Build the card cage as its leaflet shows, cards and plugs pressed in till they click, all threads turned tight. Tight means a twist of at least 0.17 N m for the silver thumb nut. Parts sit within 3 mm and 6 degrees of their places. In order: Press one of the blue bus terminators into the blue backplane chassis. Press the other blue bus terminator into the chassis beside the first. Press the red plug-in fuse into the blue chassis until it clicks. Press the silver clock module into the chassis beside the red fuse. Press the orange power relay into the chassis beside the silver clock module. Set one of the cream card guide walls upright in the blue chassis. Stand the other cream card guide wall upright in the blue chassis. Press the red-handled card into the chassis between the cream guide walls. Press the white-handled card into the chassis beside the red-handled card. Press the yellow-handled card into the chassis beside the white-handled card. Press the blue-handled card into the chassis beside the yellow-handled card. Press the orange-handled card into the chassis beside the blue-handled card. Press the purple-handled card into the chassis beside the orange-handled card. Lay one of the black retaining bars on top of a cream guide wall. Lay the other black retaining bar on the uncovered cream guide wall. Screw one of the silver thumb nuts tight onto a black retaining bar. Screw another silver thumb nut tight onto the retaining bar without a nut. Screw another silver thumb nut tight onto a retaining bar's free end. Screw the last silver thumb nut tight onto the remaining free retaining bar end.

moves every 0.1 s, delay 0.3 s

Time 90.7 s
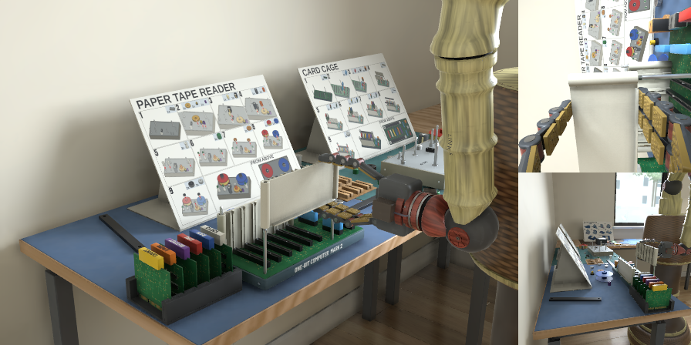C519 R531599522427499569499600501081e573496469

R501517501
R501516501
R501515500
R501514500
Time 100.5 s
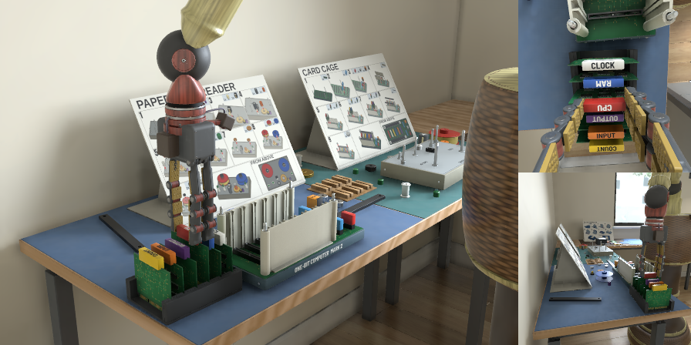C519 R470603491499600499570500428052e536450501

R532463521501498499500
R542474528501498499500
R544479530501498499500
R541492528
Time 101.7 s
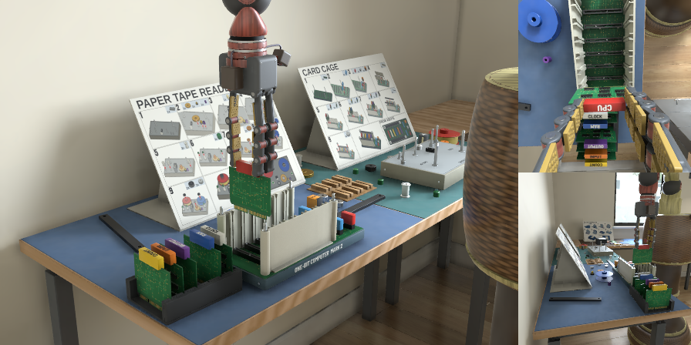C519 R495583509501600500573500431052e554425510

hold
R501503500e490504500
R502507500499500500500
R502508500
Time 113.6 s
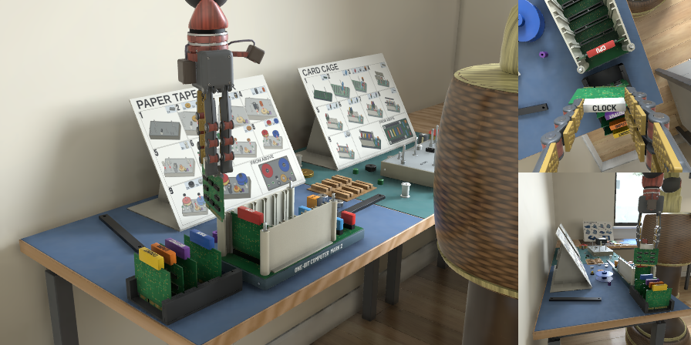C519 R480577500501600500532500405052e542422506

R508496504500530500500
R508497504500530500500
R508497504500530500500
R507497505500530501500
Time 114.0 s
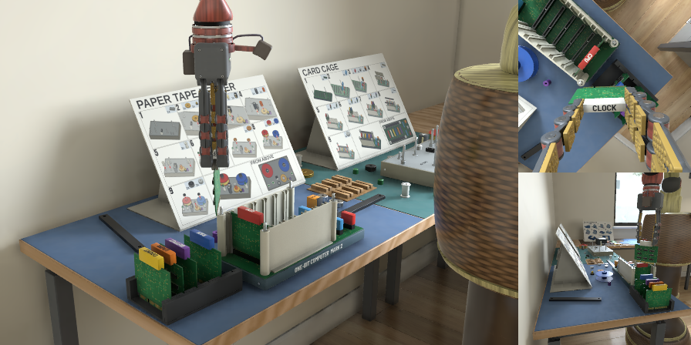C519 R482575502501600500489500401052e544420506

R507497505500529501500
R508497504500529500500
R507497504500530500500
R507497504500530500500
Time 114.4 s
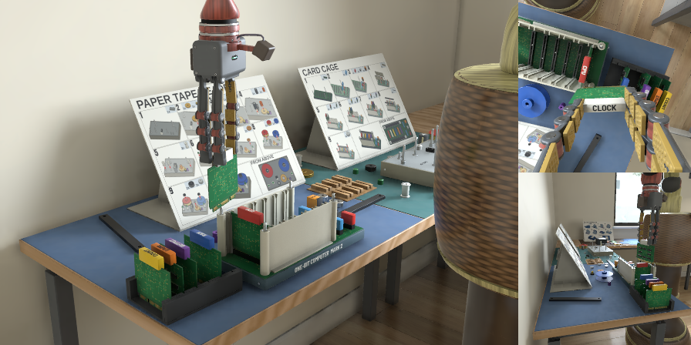C519 R485575503500600500448500415052e546418507

R508498504500530500500
R508498504500530500500
R508498505500530500500
R507498505500530500500
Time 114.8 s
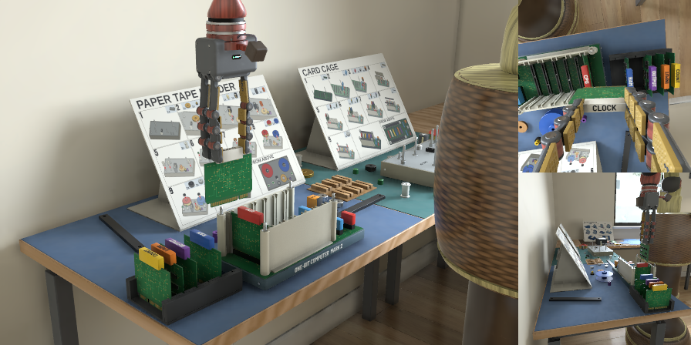C519 R487574505500600500417500445052e547417508

R508498505500530500500
R508497504500529500500
R508497504500529501500
R508497505500530500500
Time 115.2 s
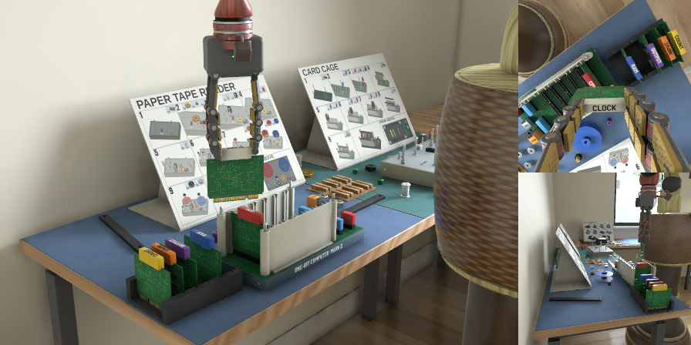C519 R489574507500600500402501480052e548417509

R509498505500530500500
R509497505500530500500
R509497505500530500500
R510498506500528500500
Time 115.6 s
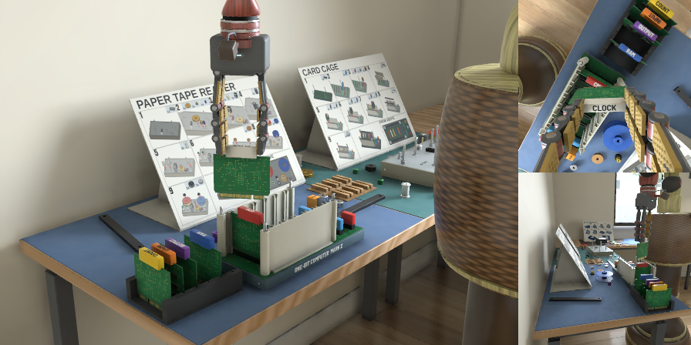C519 R492574509500600500404500528052e550415510

R516506510500520500500
R521514513500510500500
R516520510
R507520504500501500500
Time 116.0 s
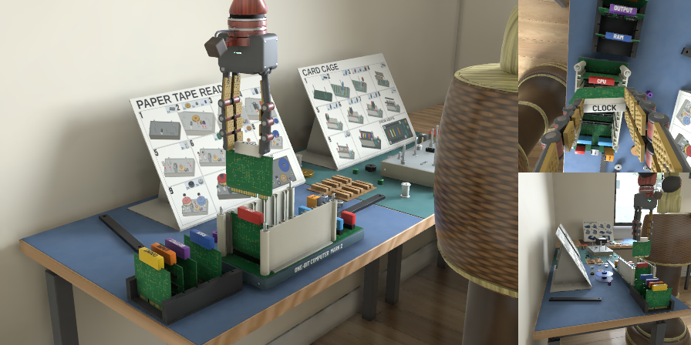C519 R496574511500600500423500564052e551415512

R501513501
R501504500
hold
hold
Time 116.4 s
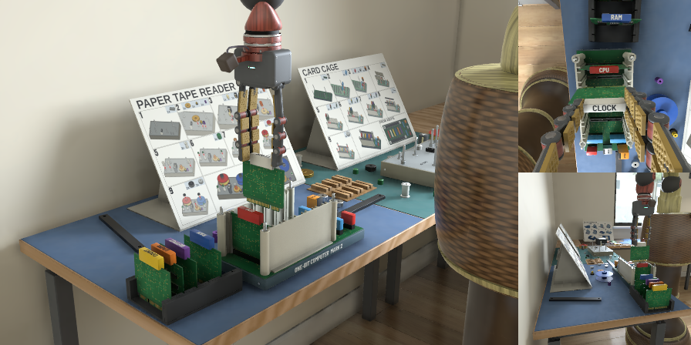C519 R501581515501600500427501568052e548418514

hold
R502502500
R501507499
R501509499
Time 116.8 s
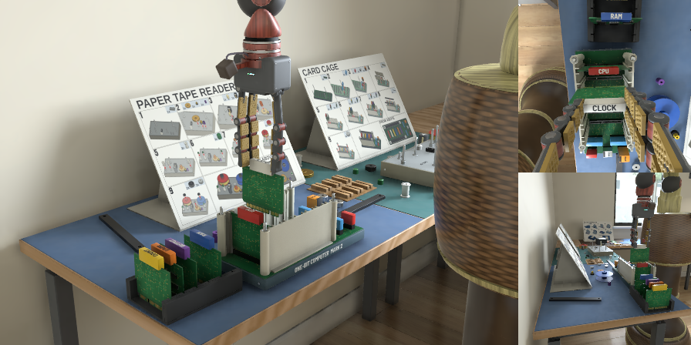C519 R501583514500600500427500568052e547419514

R501508499
R501508500
R502511500
R502518501
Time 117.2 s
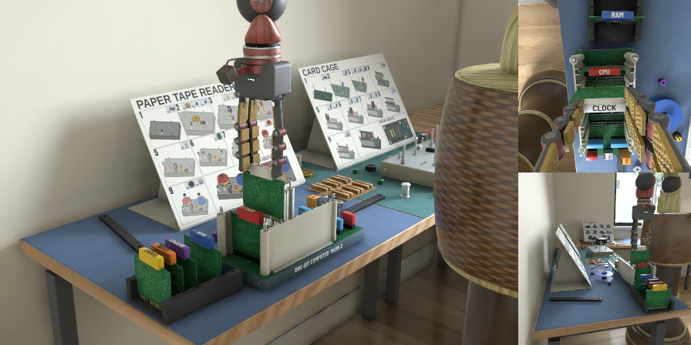C519 R501586514501600500427501568052e545421514

R502524501
R501524500
R501519500
R502513500
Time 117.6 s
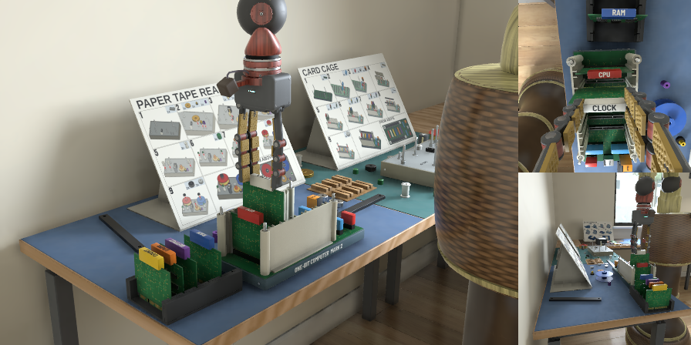C519 R501593514500600500427501568052e540427514

R503509500
R502507500
R501507501
R501509501
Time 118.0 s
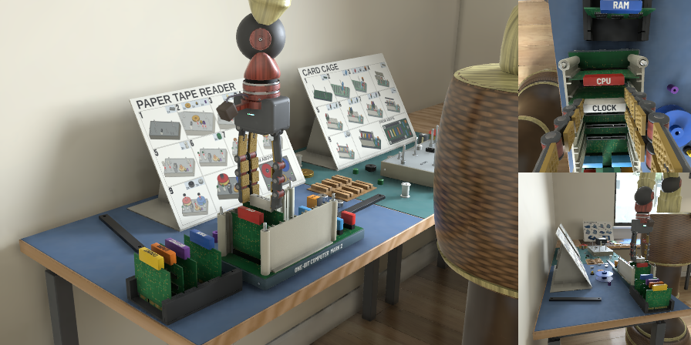C519 R501601514501600500427501568052e536433514

R502512500
R502514500
R502514500
R502515501
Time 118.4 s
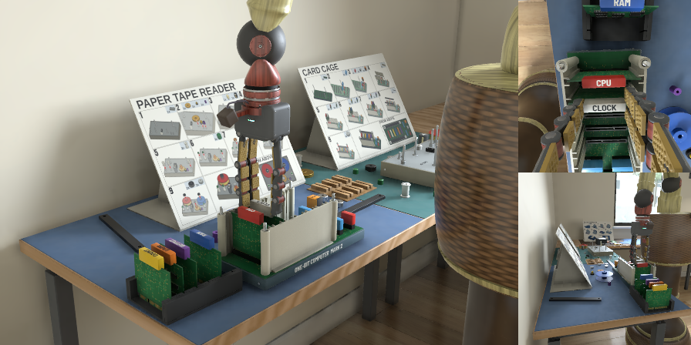C519 R501603514501600500427501568052e534435514

R502514502
R503513501
R504512500
R504507501
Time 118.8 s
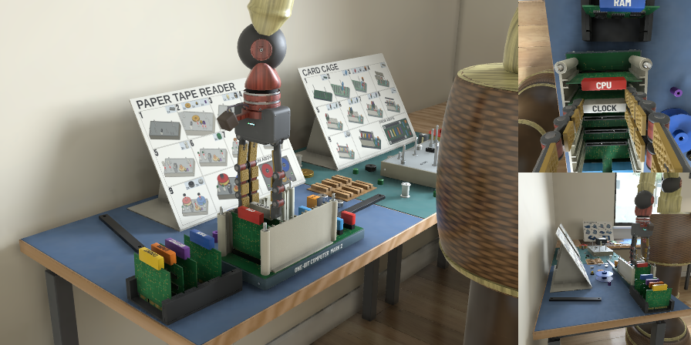C519 R501604514500600500427500568053e534436514

R503503501
R503502501
hold
hold
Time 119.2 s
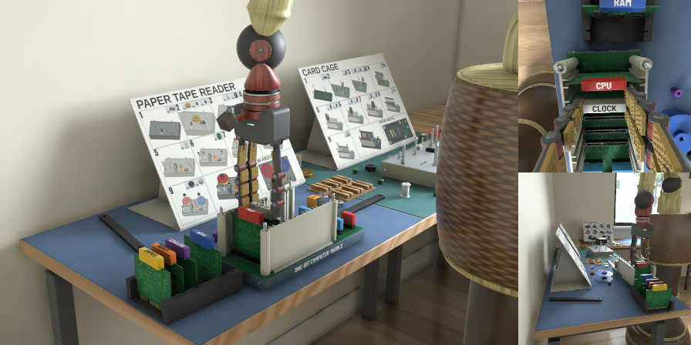C519 R501604514500600499427500568052e534435514

R502499501
R502497501
hold
hold
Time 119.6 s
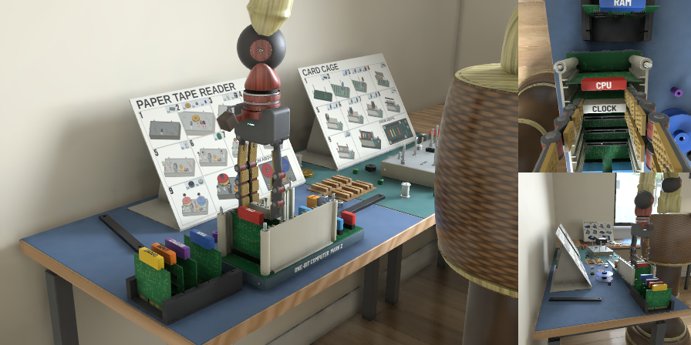C519 R501604514500600500427500568052e534435514

hold
R501498500501500500510
R501498500501500500508
hold
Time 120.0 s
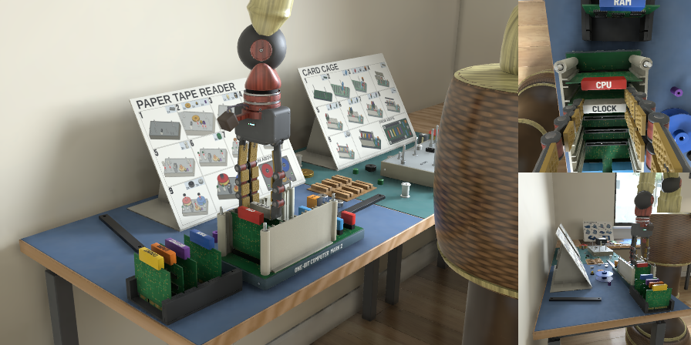C519 R501604514500600500427500568052e534435514

hold
hold
hold
R502497500
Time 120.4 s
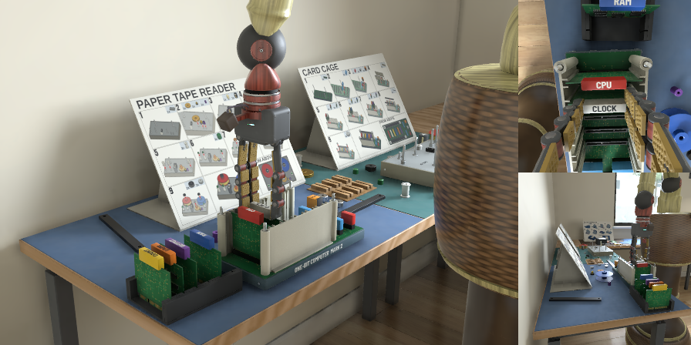C519 R501604514501600500427500568053e534435514

R502489500
R500480499
R492474493
R484475486499500500505
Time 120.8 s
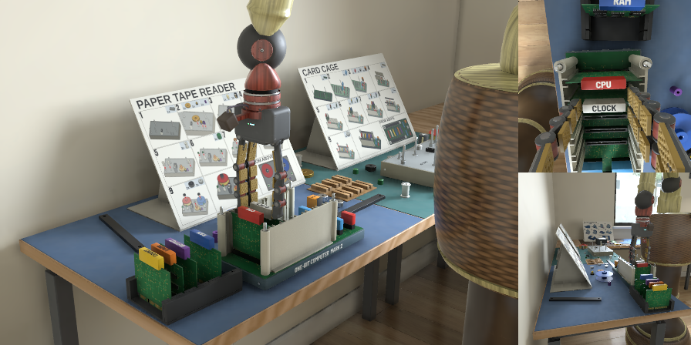C519 R501604514500600501427500568060e535434513

R472484476499501500500
R464495470
R460501467500501500500
R460500467500502500500
